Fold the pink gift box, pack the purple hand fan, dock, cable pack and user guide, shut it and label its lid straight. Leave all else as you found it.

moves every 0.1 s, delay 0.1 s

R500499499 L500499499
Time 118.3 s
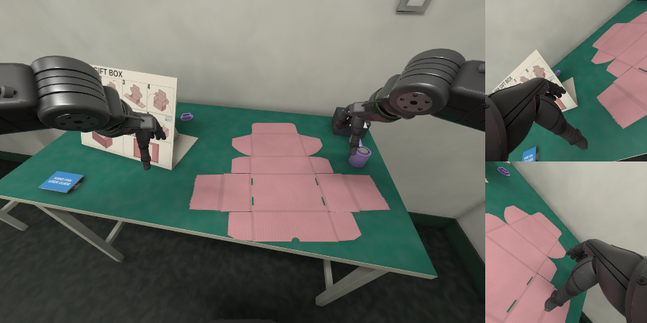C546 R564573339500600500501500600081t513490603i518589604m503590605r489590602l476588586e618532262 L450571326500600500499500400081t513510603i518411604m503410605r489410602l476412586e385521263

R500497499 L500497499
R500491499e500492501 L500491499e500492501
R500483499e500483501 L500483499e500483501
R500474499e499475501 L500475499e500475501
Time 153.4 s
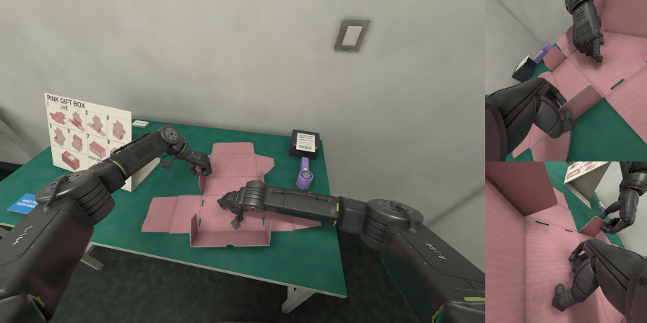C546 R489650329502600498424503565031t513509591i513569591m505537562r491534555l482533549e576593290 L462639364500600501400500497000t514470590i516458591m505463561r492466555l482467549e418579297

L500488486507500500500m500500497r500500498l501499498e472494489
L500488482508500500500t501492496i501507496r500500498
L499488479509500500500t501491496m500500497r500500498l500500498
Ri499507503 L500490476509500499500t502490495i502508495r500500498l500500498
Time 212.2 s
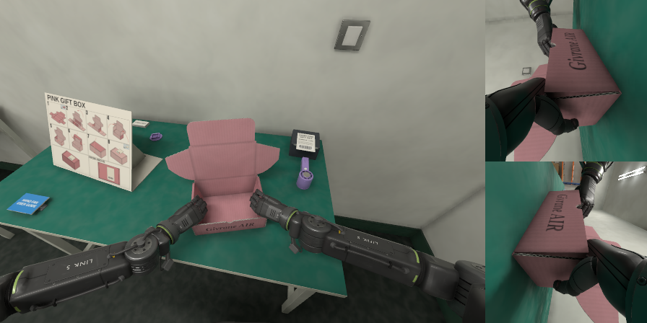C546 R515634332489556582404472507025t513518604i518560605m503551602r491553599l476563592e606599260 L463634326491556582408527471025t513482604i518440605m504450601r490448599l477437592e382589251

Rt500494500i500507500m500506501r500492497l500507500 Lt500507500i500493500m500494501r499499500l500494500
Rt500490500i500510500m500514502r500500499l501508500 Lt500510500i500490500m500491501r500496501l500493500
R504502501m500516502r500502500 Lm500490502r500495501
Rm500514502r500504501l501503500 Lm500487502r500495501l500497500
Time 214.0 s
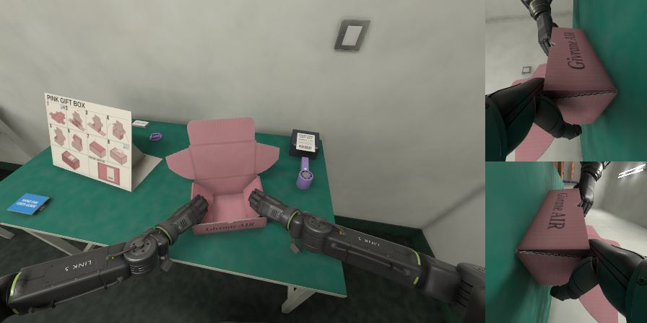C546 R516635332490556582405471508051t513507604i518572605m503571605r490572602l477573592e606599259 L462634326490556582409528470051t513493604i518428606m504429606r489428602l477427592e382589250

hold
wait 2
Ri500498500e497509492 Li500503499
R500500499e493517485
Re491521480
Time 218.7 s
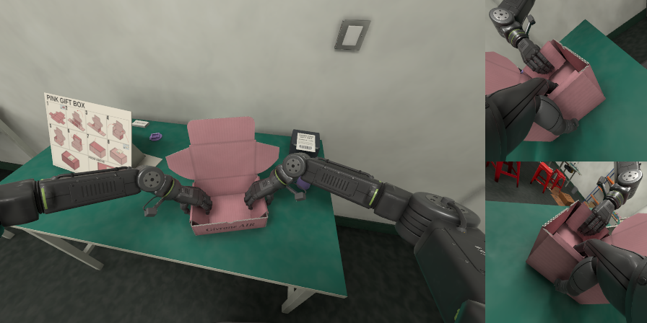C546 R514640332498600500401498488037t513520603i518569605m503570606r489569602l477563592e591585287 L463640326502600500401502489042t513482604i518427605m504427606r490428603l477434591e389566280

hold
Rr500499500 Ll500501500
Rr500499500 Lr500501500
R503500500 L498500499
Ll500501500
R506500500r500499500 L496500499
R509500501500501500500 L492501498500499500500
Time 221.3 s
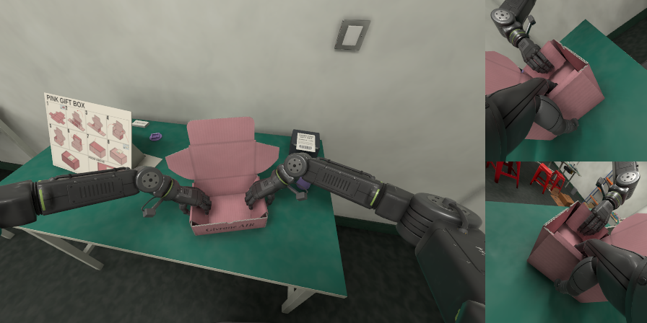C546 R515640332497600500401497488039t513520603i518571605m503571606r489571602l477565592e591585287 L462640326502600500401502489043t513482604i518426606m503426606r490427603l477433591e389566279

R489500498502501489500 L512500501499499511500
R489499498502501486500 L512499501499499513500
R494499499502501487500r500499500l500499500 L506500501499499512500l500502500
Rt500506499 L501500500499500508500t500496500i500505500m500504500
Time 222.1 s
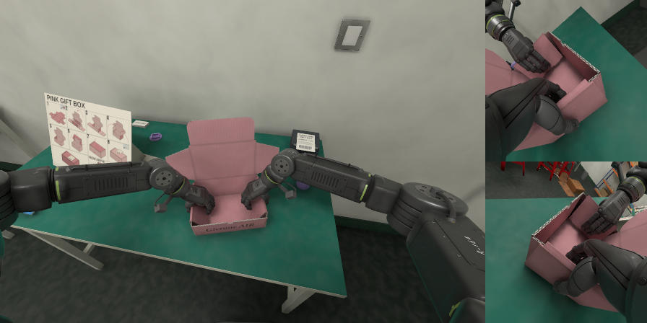C546 R513640332512599501401512489035t513517604i518565605m503565605r489569602l477564592e587582291 L464640326487599499402487488036t513482604i518434606m504434606r490428603l477437591e393563285

R503501500500500504500 L496502499501500496500
R504501500500500504500 L496502499501500496500
R505501500500500504500 L496501499500500496500t500498500i500506499l500501500
R505501500499500505500t501504499i499494499r500499500l500499500 L495501499500500495500t500499500m500504499
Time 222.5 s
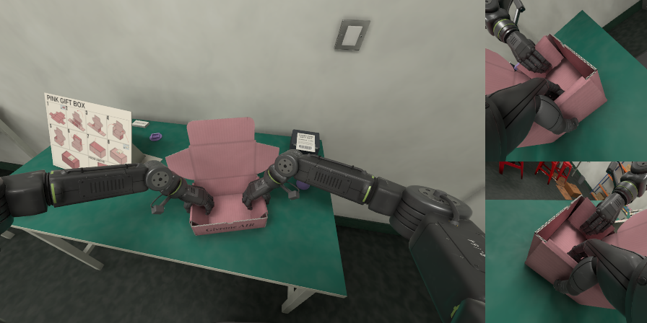C546 R513640332508600501401508489034t513519604i518565605m503566605r489568602l477563592e589583289 L464640326492600500401492489035t513481604i518433606m504433606r490428603l477437591e392564283

R505500500499500505500t501503499 L495501499501500495500
R505500500499500505500m500495499 L494500499501500495500l500501500
R505500500500500505500t501500500i500491499r500499500 L495500498501500495500
R506500500500500504500 L495500498501499496500
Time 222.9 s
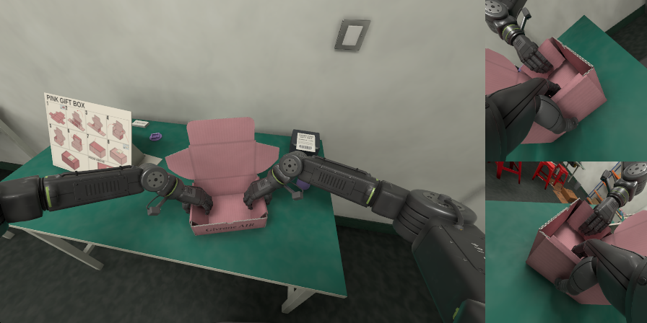C546 R514640332501600500401501488033t513522603i517567605m503568606r489568602l477562592e590584287 L463640326499600500401499489036t513480604i518432605m504432606r490428603l477438591e390566280

R506500500500501504500t499500500i500491499 L495500498501499496500
R507500500500501503500t499500500r500499500 L495500498500500497500
R507500500 L494500498500500498500
hold
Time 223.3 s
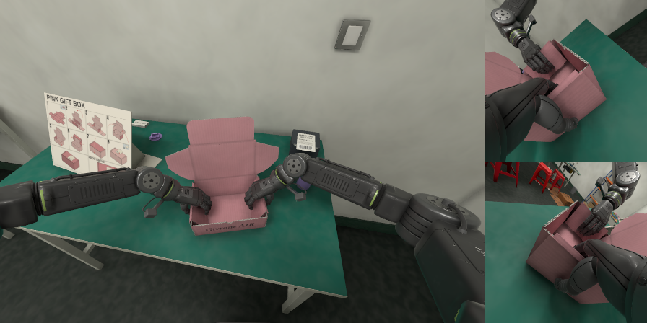C546 R515640332496600500401496489034t513521603i518568605m503568606r489568602l477563592e592585286 L462640326503600501401504489037t513480604i518430605m504430606r490428603l477437591e389567278

R506500500t500501500 L495500499l500501500
Rt500503500i500489499m500492499l500499500 Lt500499500i499511499m500508499
Rt500504500i500488499 Lt500497499i499512499m500509499r500501500
Rt500504499i500487499m501491499 Lt500496499
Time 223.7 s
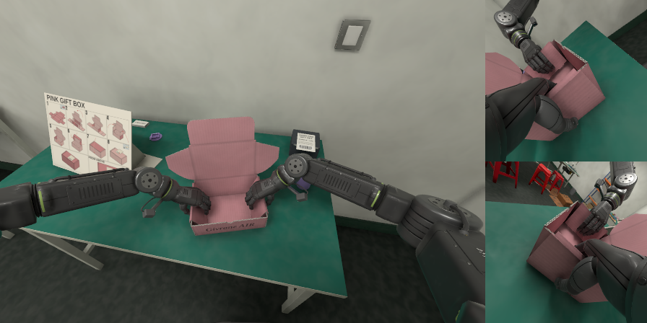C546 R515640332496600500401496489033t513524603i518569606m503569606r489569603l477564592e592585286 L462640326504600501401504489038t513479604i518429605m503429606r490428603l477435591e389567278

Rt500504498i499486498m501490498 Lt500496499i500513499
Rt501504498 Lt500496499i500514499m500510498r500501500
Rt501505499i499485498 Lt500496499r500502500
Ri500484498m500489498r501497499 Lt500496499i499515498m500511498
Rt500506499l500498500 Lt501496499i499516498r500502500
R504500501500500498500t500507498i500483498 Lt501495499m500511498r500502499
R502500500501500493500t500508497i499482497m500488497r500497500 Lt501495499i500516498m500511498
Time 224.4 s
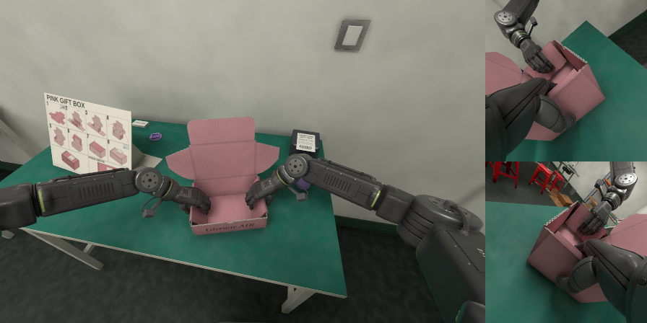C546 R515640332496600500401496489030t513526603i518569606m503569606r490568602l477564592e592585286 L462640326504600501401504489031t513473602i517430605m503429606r490430603l477435591e388567278

R500500500502501489500t501509497 Lt501494498i500517498m500512498r500503500
R501500500501501492500t501510496i499481496l500498500 Lt501493498i500518498r500503500
R503500500500501498500t501512496r500497500 Lt501491497l500503500
R505501500499500503500t501514495l500498500 Lt501490496i499518497r500503500
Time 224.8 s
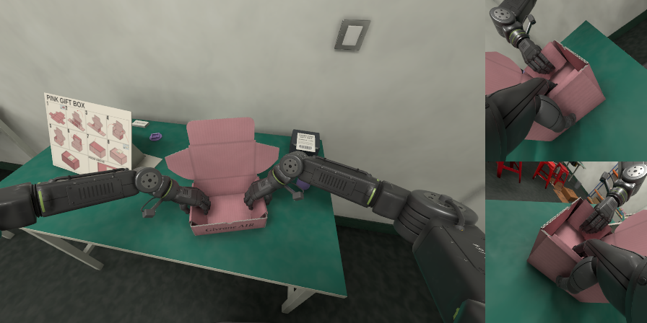C546 R514640332504600501401504489029t513526603i518567605m503568605r490567602l477562591e590584288 L462640326504600501401504489030t513473602i518431606m503430606r490431602l477436591e389567278

R506501500500500504500t501515495i500481497m501488498r500497500 Lt501489496m500512497
R507500500500501504500t502516494i500481496 Lt501488496i499519497
R507500500500501504500t502516494i499480496r500496500 Lt501487495r500503500l500503500
R507500500499501503500t502517493i499479496m500487497r500496499 Lt501486495i500520496m501513497
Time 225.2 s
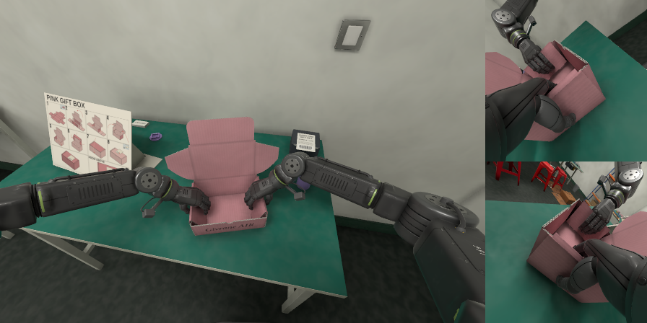C546 R515640332499600500401499489028t513527603i518567606m504568606r490567602l477562592e591585286 L462640326504600501401504489029t513473602i517431606m503431606r489432602l477436591e388567278

R506500500500500502500t502517493i499478495 L497500499500499501500t501485494i500521496
R506500500500500501500t502518493m500486497r500495499 Lt502484494r500504499
Rt502518492i499477494m500485496 Li499522496m500514497
R505500501500501500500t502519492i499476494l500497500 Lt502483493
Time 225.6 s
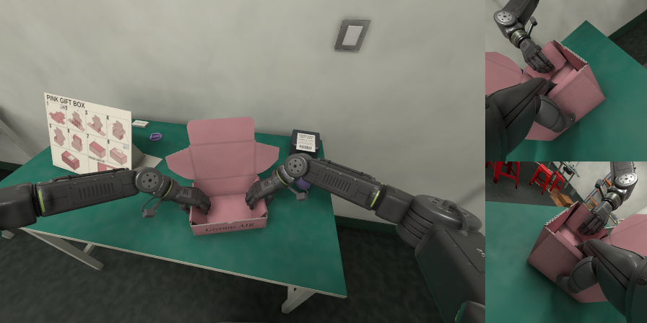C546 R515640332496600500401496488027t513528602i518568606m503568606r489567602l477563592e592586286 L462640326504600501401504489028t513472602i518431606m504431606r489432602l477436591e389567278

Rt502520491i499475494 Lt502482492i499523495
L496500499t502481492r500504500l500504500
R503500500500501498500t502515494i500482497m501489498r500496500l500498500e500495503 L497500499500500502500t501486495i500517498m500510498r500503500l500503500
R498500499501501492500t501505499i500495500m500497500r500499500l500499500 L502500500499500508500t500496499i500505500m500503500r500501500l500501500e508490512
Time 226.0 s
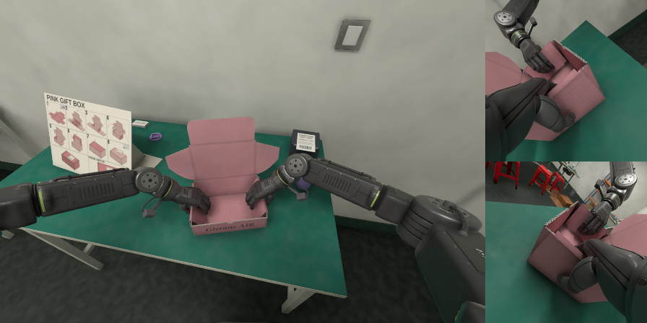C546 R515640332496600499401496488027t513528602i518567606m503568606r489567602l477563592e591585286 L462640326503600501401503489028t513472602i518431606m503431606r489432602l476437591e389567278

R494500499502501486500t500499500i500501500m500501500r500501500l500501500 L507500500498499514500t500501500i500499500m500499500r500499500l500499500
R492499499502501486500t500499500i500501500m500501500r500502500l500502500 L509499501499499513500t500501500i500499500m500499500r500498500l500498500
R492500499501501490500t500500499i500502500m500502500r500503500l500503500 L508500501499499509500t500500499i500498500m500498500r500497500l500497500
Rt500501499i500502500m500503500r500503500l500503500 L506499501t500498499i500497500m500497500r500497500l500496500
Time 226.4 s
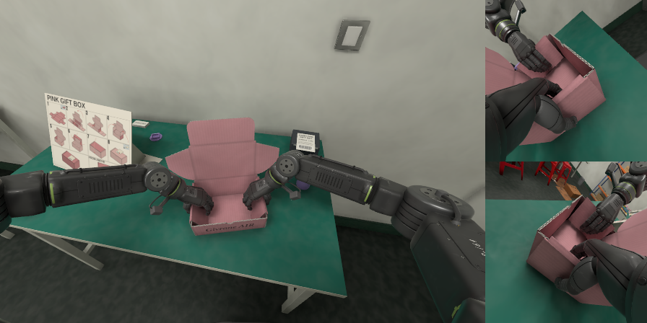C546 R513641332511599501401511489036t514521604i518569606m503570606r489569602l477564592e588582290 L464641326490599499401490488037t513479604i518429606m503429606r489430602l477435591e393563284

Rt500502499i500504500m500504500r500503500l500504500 L504499500500500502500t500497499i500497500m500497500
Rm500504500r500501500 Lm500497500r500501500
Rt500505499i500503500m500502500r500498500 L502499499t500494498r500502500
Rr500497500 Lr500503500
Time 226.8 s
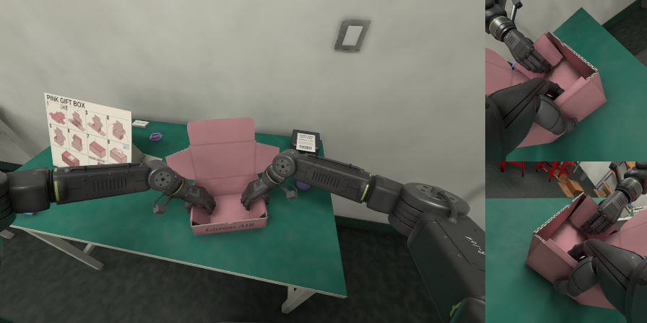C546 R513641332512599501401512489042t513519603i518574606m503574606r489570602l477568592e587582291 L464641326488599499401488488042t513481603i518426606m503426606r489429602l477432591e394563285

Rt499497501i500498500m500497499l500502500 Lt500502501i500501500m500503500r500501500l500498500
Ri500497500m500495499r501500500l500498500 Lt500504501i500503499m500505499l500501500
R498499498t499497501m500495499l500495500 L502499499l500506500
Rt500498501i500497500m500495500 L502499499500500500500i500504500m500500499l500506500
Ri500496500m500501500l500495500 L501500499t500502500i500506500l500506500
R501500499500500501500t500499500l500495500 L500500499i500502500l500506500
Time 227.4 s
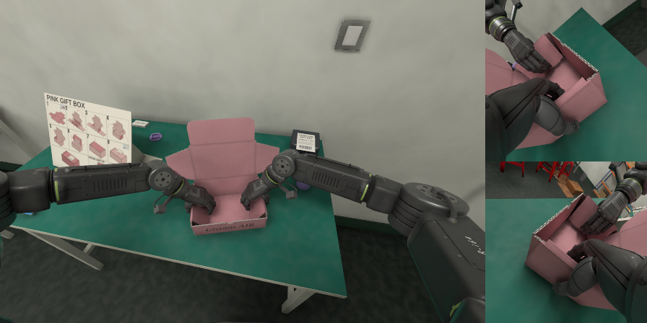C546 R513641332512599501401512489043t512514605i518571606m503570605r490570602l477564592e587582291 L464641326489599499401489488044t513485604i518429605m503428605r489430602l477437591e394563285

Ri500496500l499495500 L499500499500500499500t501493500i500504500m500503500r500501500l500496500
R502500499500500502500t501507499i500497500m500497500r499499500l499504500 L498500499500500498500t501491499i500502500
R503500499500500502500t501508499 L497500499501500498500t501492499
R504500500500500503500 L497500498501500497500t500496500i500505500m500503500r500501500l500499500
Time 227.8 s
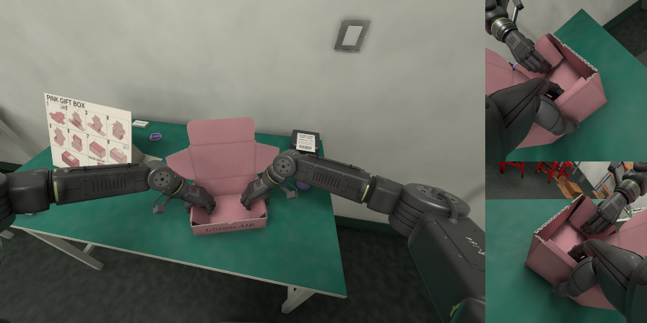C546 R513641332510600501401510489041t513516604i518568606m503570605r490570602l477562592e588582290 L464641326490600499401490488038t513481604i518431605m503430605r489431602l477434592e393563284

R504500500500500503500i500495499m500496499r500499500l500501500 L498500498501500497500i500506500l500501500
R504500500500500504500i500494499l500499500 L498500499500500496500t499497500i500507500m500503500
R503500499500500504500t499504499i500493499m500495499l500498500 L497500499500500496500t500495499i500507499m501504499r500501500
R504500499500500504500t500506499i500495500r500499500l500498500 L496500499500500496500t500493499i500507499l500501500
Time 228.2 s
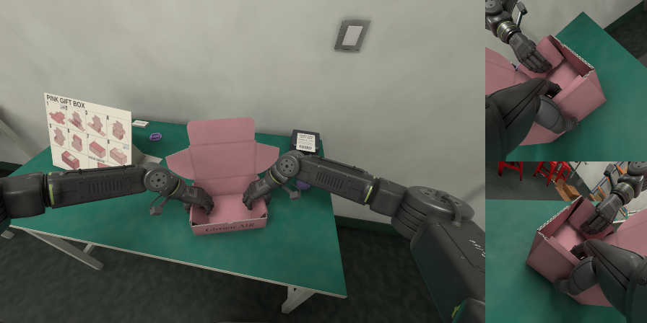C546 R514641332505600501401505489034t513520604i518566605m503567605r489569602l477565592e589583289 L463641326495600499401495488034t513479604i518433605m503432605r489431602l477435592e391565282

R504499499500500504500l500498500 L496499498501500497500t500493499i500508499m500504500r500502500
R504499500500500504500t501505500i499495500r500499500 L497499498501500497500t500493499i500509499m500505500l500501500
R504499500500500503500t500505499i499492499m501495499r500498500 L497499498501500497500t500493498i499511498m500506499r500502500l500502500
R504499500500500502500t500506499i499491499m501494499l500499500 L497499499500500497500t501492498i499512499m500507499r500502500
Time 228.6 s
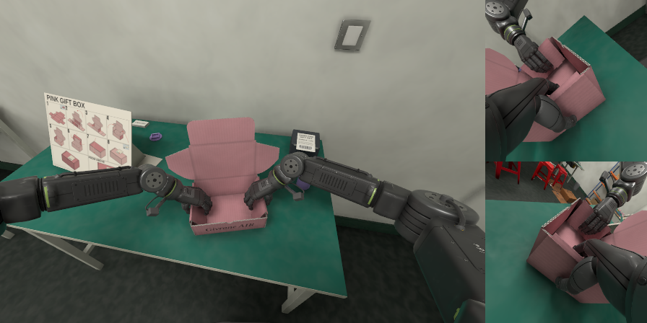C546 R515641332500600500401501489030t513524603i518567606m503567605r489568602l477563592e591584287 L463641326499600500401499489030t513475604i518433605m503433605r489433602l477435592e390566280

R504499500500500502500t500506498i500490498m500493499r500498500 L496499499t501491497i499513498
R505499500t501506498i500489498m500492499r500498500l500499500 L496499499500500499500t501491497i500514498m500508498r500503500l500501500
R505500500t501507498i500488498m500491499r500497500 Lt501490497i500515497l500502500
R505500500t501507498i500487498m500491498 L497500498t501490497i500516497m500509498
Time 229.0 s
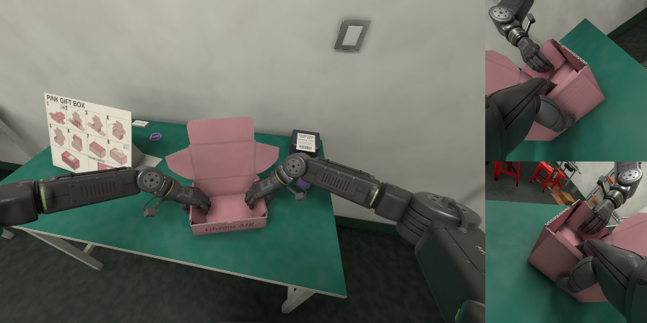C546 R515641332498600500401498489027t513527602i518567605m503567605r489567602l477563592e591584287 L462641326502600500401502489027t513473603i518433605m503433605r489433602l477437591e389566279

Rt501508498i499486498m500490498r500497499l500498500 Lt501489497i499517497m500510498r501504499
Ri499485498r500496499 L497500499l500502500
Rt501509497i499484497m501489497 Lt501488496i499518496
Rt501510497 L497500499500499500500t501487495i500519496m501511497
Rt501511496i500483496l501498500 Lt502486495r500504500
R504499500500501500500t501512496m500488497 Lt502485495i500520496
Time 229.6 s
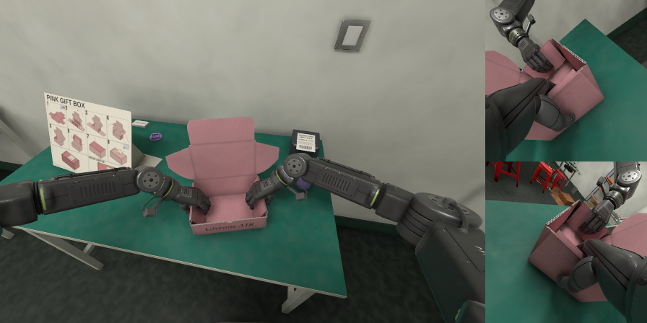C546 R515641332498600500401498488025t513528602i518566605m504566605r489566602l477562592e591585287 L462641326502600500401502489026t513472603i518434605m504433605r490434602l477438592e389566279

Rt501513495i500482496r501496500 Lt502485494m500512497r500505499
Rt501514495l500498500 L497500499500500500500t502484494i499521495
R504500500500500501500t501515494i499482496m500488497 L497500499500500498500t502483493
R504500500500500503500t501516494i499481496r500495499 L497500499501500497500t502482493i499522495m500513497l501503500
R505500500499501506500m500487497 L496500498501499495500t502481492
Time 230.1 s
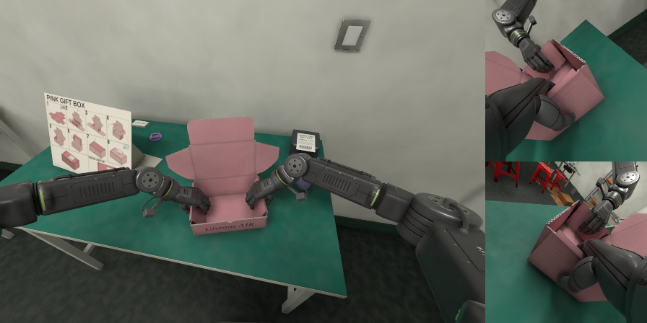C546 R515641332496600500401496488025t513529602i518566605m503566605r490566602l477562592e592585286 L462641326504600500401504489025t513471603i518434605m503434605r490434602l477438592e389567278

R505500500499501507500t502517493i499480495 L496500498501499493500t502480491i499523494m500513496
R505500500499501508500t502518492i499479495m501487496l500497500 L496500498501499492500
R505499500499501508500 L496500499501500491500t503479490i499524493r500505499
R505499500499501509500t502519492i500479495m501486496r500494499 L496499499501500491500
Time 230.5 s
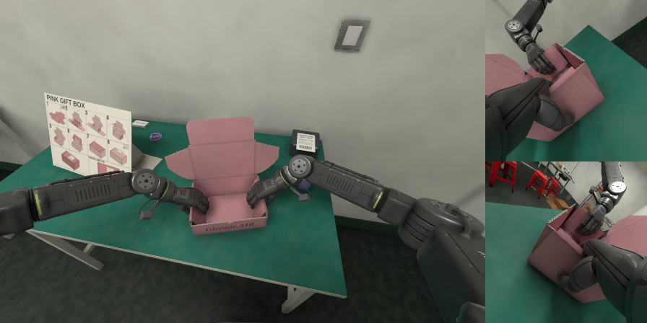C546 R515641332487599498402487488023t513529602i517565605m503566605r489565602l477563592e593587284 L462641326513599501401513489024t513470602i517434605m503434605r490434602l477437592e387570275

R505499500499501509500t503520491i500478494 L496499499501499492500t503477490i500525493m501514496r500506499l500503500
R505500500499501508500t503522490i500476493m500484495 L496499499501499493500
R505500500500501506500t503524489m500484495 L497499499501499494500
R504500500500501504500 L497499499501499495500
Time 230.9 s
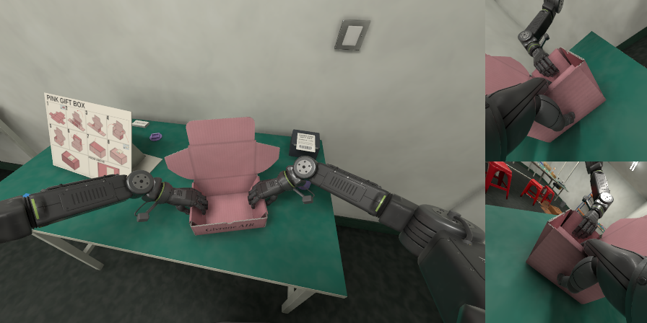C546 R516641332478598497403478488022t513530602i518564605m503565605r489565602l477563592e593590282 L461641326521598502403521490023t513470602i519435605m504435605r489435602l478436592e386572273

hold
hold
hold
R503499500500501498500 L498500499500499503500
R503500500501501494500 L499501499499499507500
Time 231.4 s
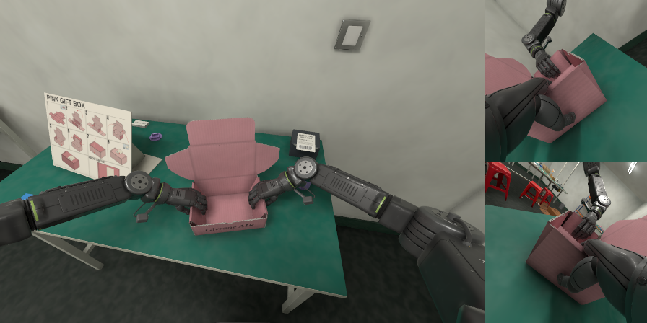C546 R515641332477597497403477488022t513530602i518564605m503564605r489565602l477563592e593590282 L461641326523597503403523490022t513470602i519436605m504435605r489435602l477437592e386573273

R502501500501501491500 L500501499499499509500e504488511
R502502499502501489500 L500502499499499510500
R502502499502501489500e497489509 L500503499499499511500
R502504500501501489500 L499504499498499512500
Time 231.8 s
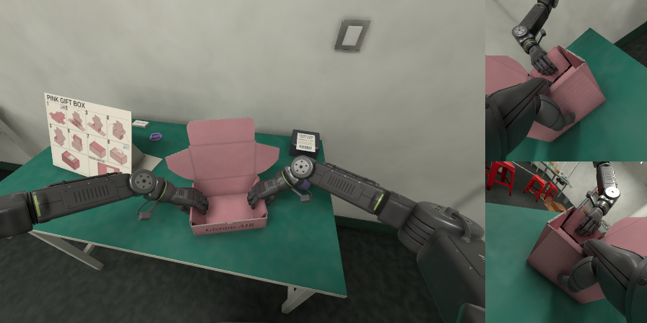C546 R515641332488599499401488488022t513529602i518564605m503564605r489564602l477562592e592587285 L462641326512599502401512489022t513471603i519436605m504436605r489436602l477438592e388568277

R502505500501501488500 L499505499498500512500
R502506500501501488500t503525488i499477493r501495499l501497500 L499507499498500512500
R503507500501500488500 L499508499498500512500
R503509500501500489500t504527487i499478494r501496500l500497500 L498509499498500511500t503475487m500511497r501504500
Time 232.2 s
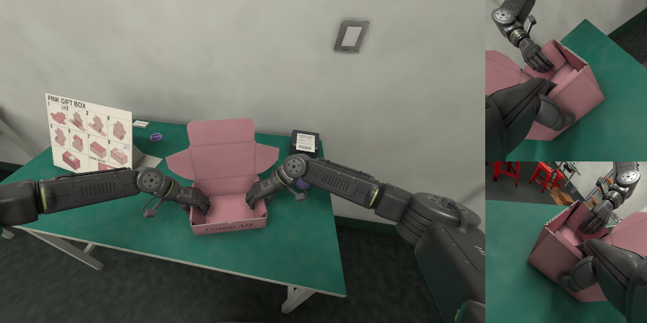C546 R515641333500600501401500489022t513528603i518562604m503563604r489563601l477560592e590584289 L462641327500600501401500489022t513472603i519437605m504437604r489437601l478440592e390565282

R504510500500500491500t504530484i499480495m501489498 L497510499498500509500t504471484i498519495m500508498r500504500l499500500
R504511500500501493500 L497511499498500507500
hold
Rr500496500l500501500
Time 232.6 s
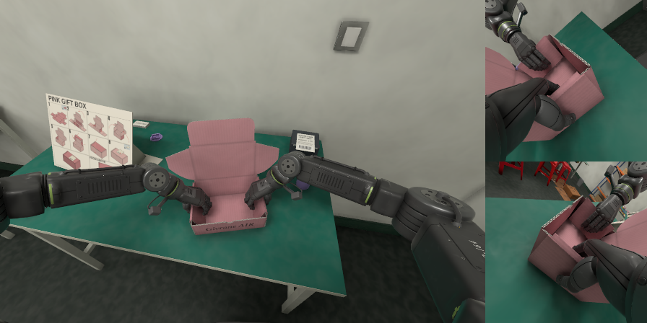C546 R515641334507600502401507489022t513528603i518562604m504563604r490562602l477558592e589583291 L462641327492600500401493489022t513472603i518438604m504437603r489438601l477440592e392564285

hold
R505511500499500496500
Rr500495499l500499500
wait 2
R505509500499500499500t503524489i499485497m500491499r500497500 L497509499499499501500t503478489i500515497m500506500r501503500l500499500
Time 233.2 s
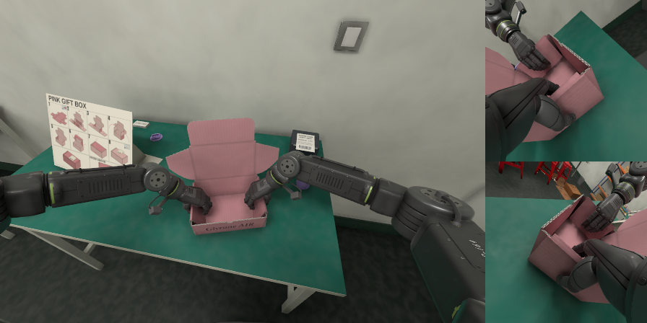C546 R515641334508600502401508489022t513527603i518562604m504563604r490562601l477559592e589583291 L462641327492600500401492489022t513472603i518438604m504437603r489438601l477440592e392564285

R504507500499500500500t502517493i499489498m500493499r500498500 L497507499499499500500t502485494i500510499m500504501r500502500
R503508500499501502500t501512496i499491500m500494500 L498507500499499498500t501489496i500508500m500503501r500501501
R503508500499501502500t501509497i499493500m500495500r500499500 L498508500500500497500t501493498i499506500m500502501
R503510500499501503500t500507498i500494500m500496500 L499510500500500497500t501495498i499505500m500501500r500501500
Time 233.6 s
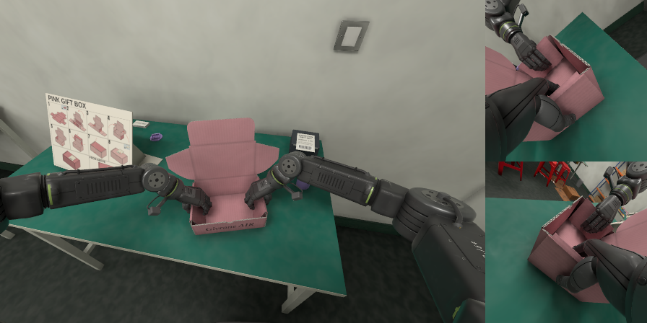C546 R515641333504600502401504489024t513526603i518563605m503563604r490562602l477559592e590584289 L462641327496600500401496488024t513473603i518437605m504436604r489437602l477439592e391565283

R502512500499500503500t500505498i500495499m500497500 L499511499500500497500t500497499i499505500
R502513500499500502500t500504499r500499500l500500499 L499512499t500498499i500504500m500501500
R502513500t500504499i500496500 L499511499t500498500r500501500
R503511500t500504499m500497500r500499500 L498510499t500498500m500501501r501500500
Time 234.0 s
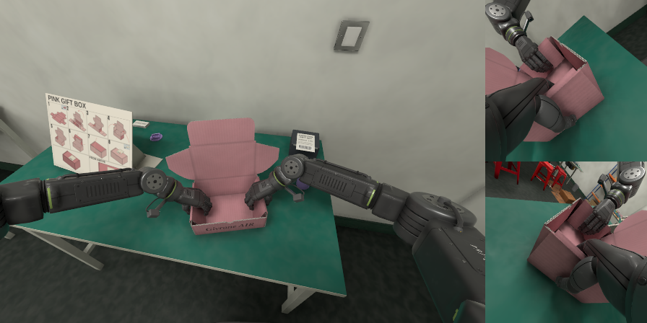C546 R514643333499600501401499489026t513524604i518563605m503564605r489563602l477559591e590586288 L463643327500600501401500489028t513476603i517435605m503435604r489436602l477439592e391567282

R503510499t501504499i500496500r500500501l500500501 L498509499i500504500
Rt501503499
Rr500499500 Lt500498500
Lr499500500
